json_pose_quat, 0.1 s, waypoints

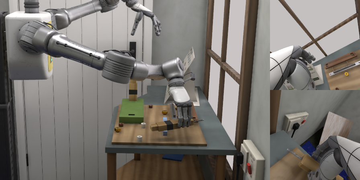R 672 -349 84, 4 3 -100, 4 -100 -3, 24, tips 14 25 134, 25 65 135, 7 66 136, -12 73 131. L 579 63 402, 0 0 -100, -100 0 0, 104, tips 9 10 133, 25 -112 135, 6 -113 135, -11 -113 131. Camera 232 -1849 609, 15 96 -25, 99 -15 1
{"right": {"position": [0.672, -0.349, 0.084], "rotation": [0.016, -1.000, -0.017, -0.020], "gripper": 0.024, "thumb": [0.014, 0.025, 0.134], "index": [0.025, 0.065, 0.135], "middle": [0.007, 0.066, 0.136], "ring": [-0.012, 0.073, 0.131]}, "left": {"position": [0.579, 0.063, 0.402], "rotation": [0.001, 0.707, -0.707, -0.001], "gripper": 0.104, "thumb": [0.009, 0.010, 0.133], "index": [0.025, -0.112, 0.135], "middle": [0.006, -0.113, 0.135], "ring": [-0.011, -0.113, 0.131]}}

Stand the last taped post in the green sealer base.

{"right": {"position": [0.672, -0.350, 0.169], "rotation": [0.097, -0.984, -0.098, -0.113], "gripper": 0.009, "thumb": [0.017, 0.057, 0.123], "index": [0.023, 0.048, 0.128], "middle": [0.006, 0.054, 0.131], "ring": [-0.012, 0.069, 0.130]}, "left": {"rotation": [0.000, 0.707, -0.707, 0.000]}}
